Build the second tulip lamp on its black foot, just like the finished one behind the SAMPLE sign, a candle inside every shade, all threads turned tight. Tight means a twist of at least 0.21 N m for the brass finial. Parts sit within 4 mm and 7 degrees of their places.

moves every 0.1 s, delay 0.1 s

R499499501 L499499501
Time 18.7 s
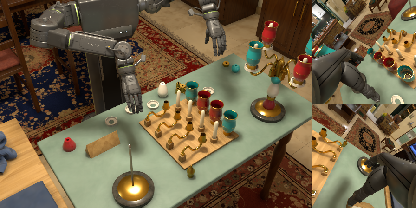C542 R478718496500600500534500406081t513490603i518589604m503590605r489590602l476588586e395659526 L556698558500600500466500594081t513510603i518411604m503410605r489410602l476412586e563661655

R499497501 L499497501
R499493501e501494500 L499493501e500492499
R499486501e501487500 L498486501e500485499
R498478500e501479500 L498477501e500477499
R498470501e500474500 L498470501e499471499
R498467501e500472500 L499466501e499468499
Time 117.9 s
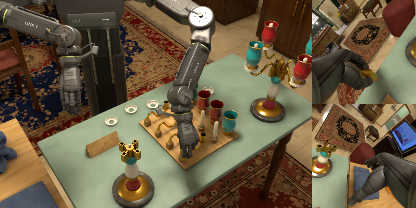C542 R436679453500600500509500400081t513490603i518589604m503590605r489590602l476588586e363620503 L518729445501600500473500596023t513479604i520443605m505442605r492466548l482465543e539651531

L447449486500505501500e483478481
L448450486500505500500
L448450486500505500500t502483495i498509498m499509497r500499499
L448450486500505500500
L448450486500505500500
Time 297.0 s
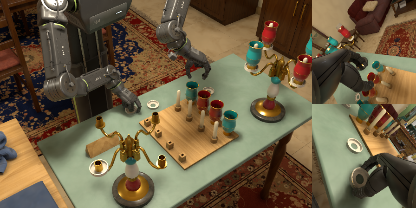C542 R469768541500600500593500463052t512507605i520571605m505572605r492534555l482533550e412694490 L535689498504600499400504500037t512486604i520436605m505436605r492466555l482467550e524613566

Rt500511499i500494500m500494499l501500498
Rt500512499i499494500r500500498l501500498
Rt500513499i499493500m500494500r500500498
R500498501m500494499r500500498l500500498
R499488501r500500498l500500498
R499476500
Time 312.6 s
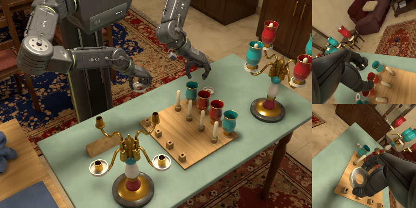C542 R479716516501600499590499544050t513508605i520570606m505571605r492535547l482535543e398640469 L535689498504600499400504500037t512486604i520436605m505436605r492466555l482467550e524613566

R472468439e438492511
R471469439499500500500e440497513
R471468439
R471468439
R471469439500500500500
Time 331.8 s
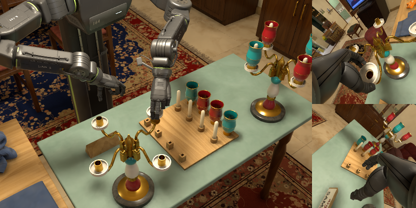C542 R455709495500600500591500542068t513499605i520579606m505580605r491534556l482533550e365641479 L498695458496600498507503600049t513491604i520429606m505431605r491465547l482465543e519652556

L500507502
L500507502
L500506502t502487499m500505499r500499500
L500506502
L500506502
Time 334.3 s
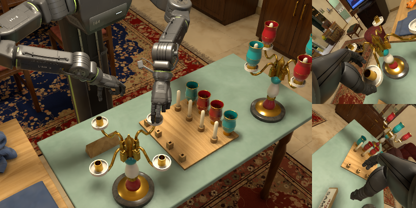C542 R455709495500600500591500542068t513499605i520579606m505580605r491534556l482533550e365641479 L498694458495600498507503600065t513499605i520421606m505422605r491465549l482465544e519651556

L509457519t499502500r500501504e520472512
L519472534r500500503l500500502
L527492548r500500502l500500501
L533508558501500499500l500500501
R502499502t500502500i500499500m500497500 L535516563
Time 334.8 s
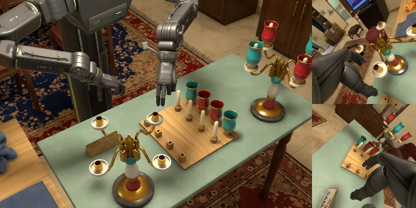C542 R455709495500600500591500542068t513499605i520579606m505580605r491534556l482533550e365641479 L506686473497600497507503600068t513501605i520421606m505421605r491466554l482467549e533645566

R509501503502503500500t500507500i500493500m500492500 L536518564r500500501l500500501
R519504503504508499500t500511500i500489500m500488500 L535519564l500500501
R533507504507513499500t500511500i500490500m500488500 L535520563502501500500
R544509505509517498500t500510500i500490500m500488500 L536520563r500501501
R552510506510519498500t500509500i500496500m500495500 L536520564502501499500
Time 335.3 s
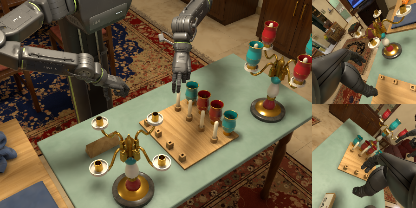C542 R464711496501600506595497531042t513512605i520567606m505565605r491534556l482533550e373641475 L519692495498600498508502600068t513501605i520421606m505421605r492466555l482467550e548650590

R555511507511521497500t500503500i500494500m500496500 L536520564
R556511508511522497500t500503500i500496500m500498500 L536520564501501499500
R555511508511522497500t500502499i500497499 L535520564e510503566
R556511508511522497500t500508499i499496499m500495499r500500498l501500499 L535519564501501499500
R556511508511522497500t500501500i500499500m500499500r500501500l501500500 L535519563
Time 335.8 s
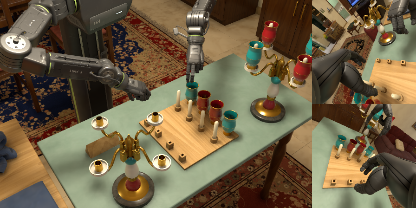C542 R485715498507598520600493502029t513519604i520561605m505560605r491534555l482533550e393645470 L533700519499600498509502600068t513501605i520421606m505421605r492467556l482467550e554652616

R556511507511522496500m500501500r500500501 L535519563
R555511507511522496500r500500501 L534519560
R555511507511522496500m500501500 L529516552501500499500
R555511507511522497500 L523513541
R555512506511522497500e543535514 L514508526
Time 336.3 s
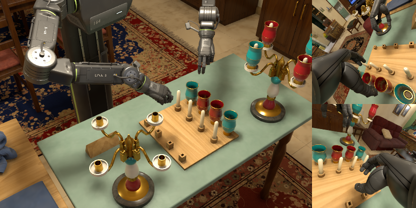C542 R508720502517593531596492473030t513518605i520560606m505561605r492534556l482533550e409659471 L546707541500600499509501600068t513501605i520421606m505421605r492467556l482467550e552652638

R555512505511523497500e543534517
R554512506511523497500e543533520
R554512506511523497500
R554512507511523497500 L499499501
R553512507511522497500
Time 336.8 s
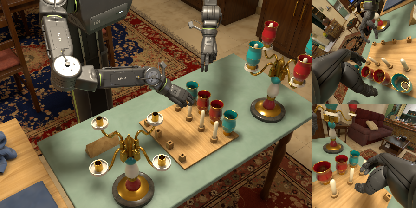C542 R530724504530587539583496445030t513518605i520560606m505561605r492534556l482533550e426671479 L548708544500600500509500600068t513501605i520421606m505421605r492467556l482467550e551652641

R546515507510520497500
R538518505508517497500
R524523503
R513524501
R504519500
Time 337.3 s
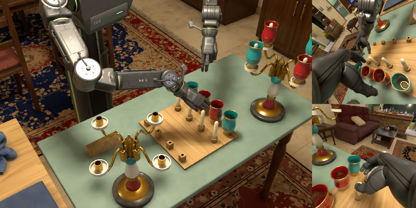C542 R545732506540582541571500429030t513518605i520560606m505561605r492534556l482533550e438680489 L548708544500600500509500600068t513501605i520421606m505421605r492467556l482467550e551652641

hold
hold
R499501500500501500500
hold
hold
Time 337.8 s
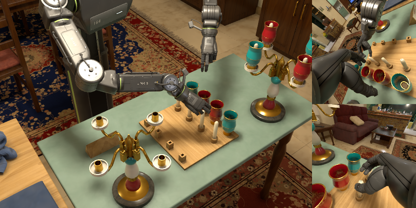C542 R546735506541582540570500428030t513518605i520560606m505561605r492534556l482533550e439682491 L548708544500600500509500600068t513501605i520421606m505421605r492467556l482467550e551652641

hold
R498499500 L498499500
L497499499
R498498500 L496499498
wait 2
R498499500
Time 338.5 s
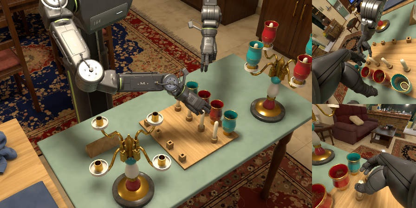C542 R546734506541582540570500428030t513518605i520560606m505561605r492534556l482533550e438682491 L548708544500600500509500600068t513501605i520421606m505421605r492467556l482467550e551652641

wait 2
R498506500e503500502
R498514501e503503505
R498521501
R498524501t500504500i500497500m500497500
R498523500t500506500i500494500m500495500
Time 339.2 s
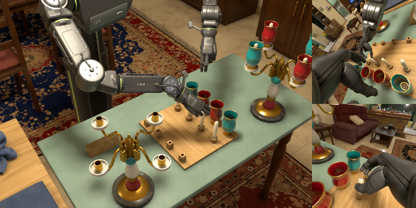C542 R545739506541582540570500428030t513518605i520560606m505561605r492534556l482533550e439684493 L548708544500600500509500600068t513501605i520421606m505421605r492467556l482467550e551652641

R498520500i500494500
R498514500t500505500i500494500m500495500
Rt500504500i500494500m500495500
Rt500505500i500494500m500495500
Rt500505500i500494500m500495500
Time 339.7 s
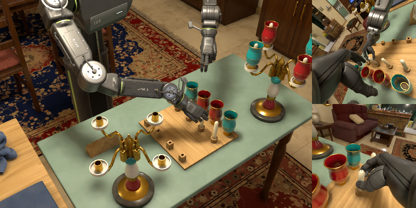C542 R545746506541582540570500428014t513526605i520551606m505553605r492534556l482533550e440686495 L548708544500600500509500600068t513501605i520421606m505421605r492467556l482467550e551652640

Rt500500499i500499500m500495500
Rt500504499i499497499m500499500
Rt500509497i499495498m500498498r500500498l500500499
R499498500t501511497i499495498l500500498
R499489500r500500497
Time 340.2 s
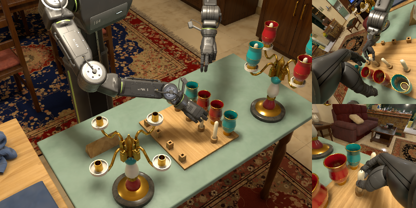C542 R545746506541582540570500428011t513527605i520549606m506550605r492534555l482533550e440686495 L548708544500600500509500600068t513501605i520421606m505421605r492467556l482467550e551652640

R499479500m499496499l501500498
R499471500i499494498r500500498l501500498
R498467500r500500498e498484486
R497465499
R494464496r500500498l500500498
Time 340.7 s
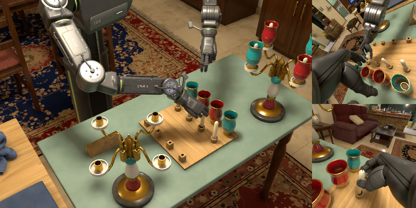C542 R545737506541582540570500428010t513527604i521549606m505550605r492533552l483533547e438682491 L547708544500600500509500600068t513501605i520421606m505421605r492467556l482467550e551652641

R487460487
R478456478500501500500t501510497i498494498r500500498l500500498
R470451469500502500500t501512497i498493498m500496498r500501498
R465448464500503500500t502513496m500495497l500501499e465468469
R463446462l500501499
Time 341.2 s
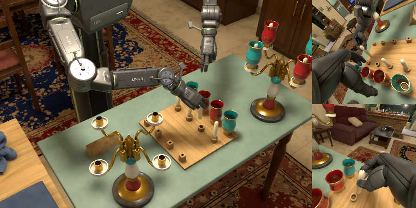C542 R539721499542582539568500427010t512528604i520549606m505550605r492534549l482533544e429674481 L548708544500600500509500600068t513501605i520421606m505421605r492467556l482467550e551652641

R462445461501502500500i498492497m500495498r500501499
R462445461501502500500l500501499
R462445461501502500500
R462445461501503500500
R462444460r499501499e462467488
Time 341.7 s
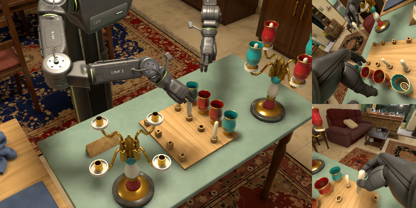C542 R525699483543582538566500425010t513528604i520549606m505550605r492535548l482535543e413661472 L547708544500600500509500600068t513501605i520421606m505421605r492467556l482467550e551652641

R462444460501503500500e464467491
R463444460e464467493
R462444460501503499500 Le501499497
R462446460
R459450458500503500500
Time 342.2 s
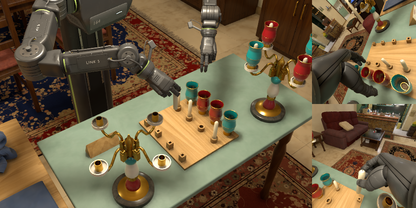C542 R511678467545581537563500422009t513528604i520549606m505550605r491536547l482535543e398648469 L547708544500600500509500600068t513501605i520421606m505421605r492467556l482467550e551652640

R457456455500503500500
R453466451500503500500
R451476448500503500500
R449487446
R448495445500503500500
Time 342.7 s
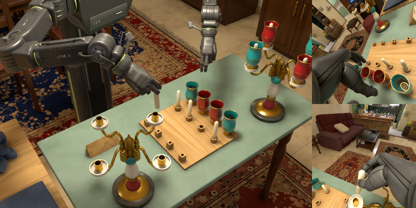C542 R493663448547581535559500420009t513528604i520549606m505550605r491536547l482535543e385644471 L547708544500600500509500600068t513501605i520421606m505421605r492467556l482467550e551652640

R447500445
R447503445501503500500e480500506
R447503445500503500500t501512496e485499505
R448504445500503500500
R448503445500503500500
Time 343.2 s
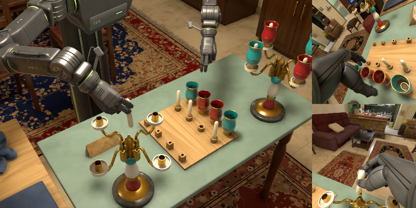C542 R473664426548581534557501418010t513528604i520549606m505550605r491536547l482535543e378644473 L547708544500600500509500600068t513501605i520421606m505421605r492467556l482467550e551652640

R450505447500503500500
R457510455500503500500
R466516465
R479523479
R489525491
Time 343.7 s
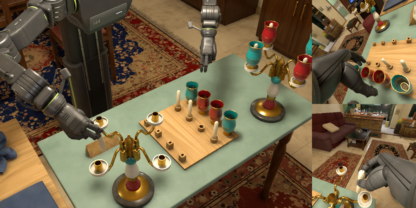C542 R456667407550580533554501416010t512528604i520549606m505550605r491536547l482535543e379646473 L547708544500600500509500600068t513501605i520421606m505421605r492467556l482467550e551652640

R496520498
hold
hold
hold
hold
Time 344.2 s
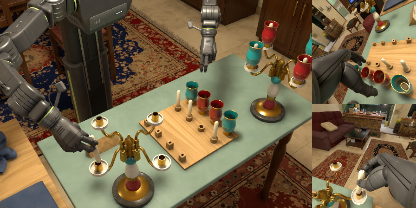C542 R454674405549581533554501416010t512528604i520549606m505550605r491536547l482535543e379648473 L547708544500600500509500600068t513501605i520421606m505421605r492467556l482467550e551652640

hold
hold
R500499502
R501499503
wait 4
R500499502499500501500
R500501502497500503500
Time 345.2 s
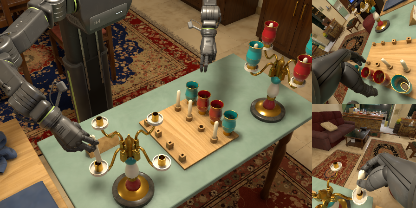C542 R454674406549581532554501416010t512528604i520549606m505550605r491536547l482535543e379648473 L547708544500600500509500600068t513501605i520421606m505421605r492467556l482467550e551652640

R500502502497500504500
R499505502497500504500
R500506502
R500507502
R500507501
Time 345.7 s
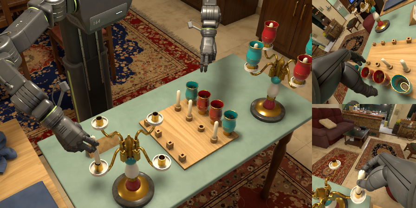C542 R454676406546584530554501416010t512528604i520549606m505550605r491536547l482535543e378648473 L547708544500600500509500600068t513501605i520421606m505421605r492467556l482467550e551652640

R499507502
R499507502
R499506502
R500506501
R500506501
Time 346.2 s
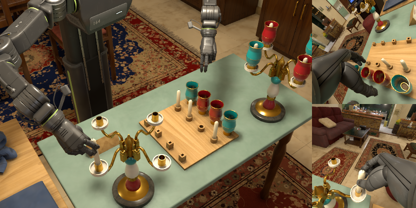C542 R454679406546584530554501416010t512528604i520549606m505550605r491536547l482535543e378649473 L547708544500600500509500600068t513501605i520421606m505421605r492467556l482467550e551652640

R500507501
R500507502
R500507502
R500506502
R499505502
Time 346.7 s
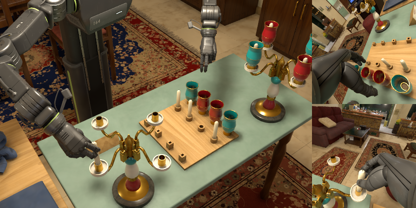C542 R454682406546584530554501416010t512528604i520549606m505550605r491536547l482535543e378650473 L547708544500600500509500600068t513501605i520421606m505421605r492467556l482467550e551652640

hold
hold
R500500501
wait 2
Rt500510497i499493498m500496498
Rt500504499i500497499m500498499
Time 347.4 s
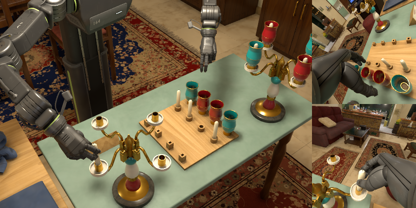C542 R454683406546584530554501416011t512527605i520550606m505550605r491536547l482535543e378650473 L547708544500600500509500600068t513501605i520421606m505421605r492467556l482467550e551652640

Rt500499500i500501500m500501500
R499498502t500499500
R499489502t500499500i499502500m500502500e501492498
R499478502t500498500i500502500m500503500e501491499
R500468501t500496500i500505500m500505500e503488498
R500462502t500492500i500510500m500508500r500498502l501498502
R501455503t500494500i500508500r500498505l500498505
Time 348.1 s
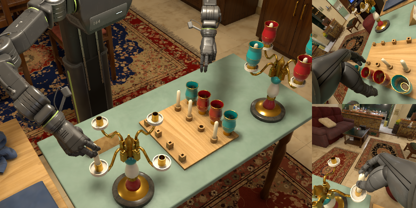C542 R454677406546584530554501416019t512523605i520554606m505555605r491536547l482535543e378647473 L547708544500600500509500600068t513501605i520421606m505421605r492467556l482467550e551651640

R502453508l500500504
R508468524l500500502
R514490542r500500502l500500501
R519510556501500499500l500500501
R521522562r500500502l500500501
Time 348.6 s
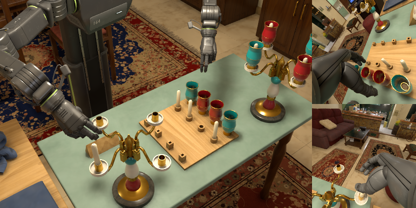C542 R457665413546584529553501415030t512518605i520561606m505560605r491534553l482533547e373644475 L547708544500600500509500600068t513501605i520421606m505421605r492467556l482467550e551652640

R522528564501500499500l501500501
R523530565r500500502l501500501
R523530565l500500501
R523531565501499499500l500500501 L500500501
R523531565
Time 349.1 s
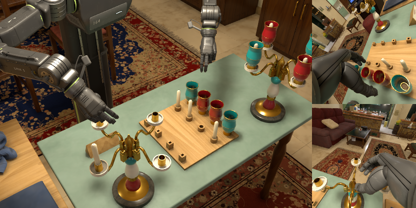C542 R466676438546584529553500415030t512518605i520561606m505560605r491534555l482533549e365646479 L547708544500600500509500600068t513501605i520421606m505421605r492467556l482467550e551652640

R523531565e502505499
R523531564e506507497
R525530563e512510494
R527530562e521515491
R531530560e529519488
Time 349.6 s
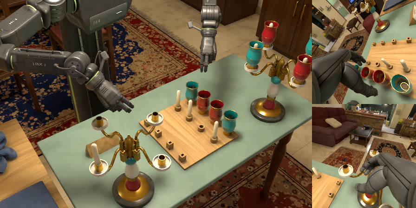C542 R476688462547583530553500415030t512518605i520561606m505560605r491534555l482533549e368649477 L547708544500600500509500600068t513501605i520421606m505421605r492467556l482467550e551651640

R535530556501500499500
R540530553
R543530550
R546530548500500499500
R548530546
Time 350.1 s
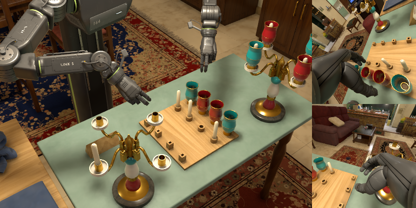C542 R491701484547583531553501415030t512518605i520561606m505560605r491534555l482533549e386660473 L547708544500600500509500600068t513501605i520421606m505421605r492467556l482467550e551652640

R548530546e562536504
R548530546500500499500e563534509
R548530546e562533514
R548530545e561533520
R548530545500500499500e559532525
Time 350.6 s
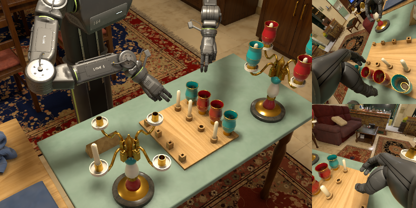C542 R510713501548582531553501415030t512518605i520561606m505560605r491534555l482533549e410674476 L547708544500600500509500600068t513501605i520421606m505421605r492467556l482467550e551652640

R548530545e558529529
R547530544e555526532
R543531539e548523533
R536531533e539520532
R523532522e525517526
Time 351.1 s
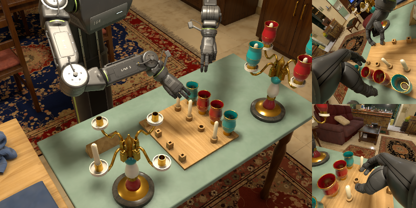C542 R529725518548582531554501416030t512518605i520561606m505560605r491534555l482533550e431684488 L548708544500600500509500600068t513501605i520421606m505421605r492467556l482467550e551652640

R512530512e513514518
R503522504
hold
hold
hold
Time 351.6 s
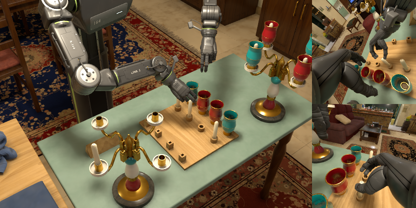C542 R534734523548582531553500416030t512518605i520561606m505560605r491534555l482533549e434688493 L548708544500600500509500600068t513501605i520421606m505421605r492467556l482467550e551652640

hold
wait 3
R498500498
R497500498
hold
R498499499500500499500
